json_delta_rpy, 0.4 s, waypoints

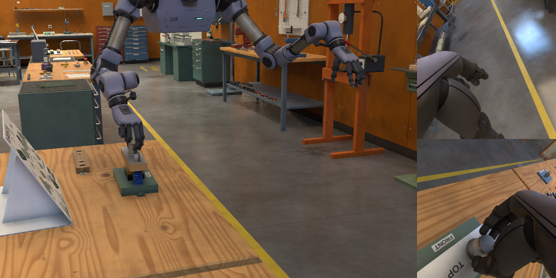R 515 -437 138, -1 -1 -100, 98 19 -1, 32, tips 15 23 124, 23 71 126, 5 70 126, -11 40 66, -27 37 59. L 592 424 292, 0 0 -100, -100 0 0, 96, tips 15 12 123, 26 -105 124, 5 -106 125, -16 -106 122, -40 -102 103. Base. Camera 2068 -1019 571, -85 47 -25, 49 87 -1

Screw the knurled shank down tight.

{"right": {"position": {"x": 0.0, "y": -0.3, "z": 1.8}, "rotation": {"roll": 0.7, "pitch": -0.3, "yaw": 48.5}, "grip": 0.23, "thumb": {"thumb_x": 0.0, "thumb_y": 3.5, "thumb_z": 0.0}, "index": {"index_x": -1.1, "index_y": -6.9, "index_z": 0.0}, "middle": {"middle_x": 0.0, "middle_y": -6.9, "middle_z": 0.0}, "ring": {"ring_x": -0.1, "ring_y": 0.0, "ring_z": 0.1}, "little": {"little_x": -0.3, "little_y": 0.0, "little_z": -0.3}}, "left": {"position": {"x": 0.3, "y": 0.3, "z": 0.4}, "rotation": {"roll": 0.1, "pitch": -0.1, "yaw": 0.0}}, "base": {"forward": -0.1, "left": -0.1, "turn_left": 0.0}}
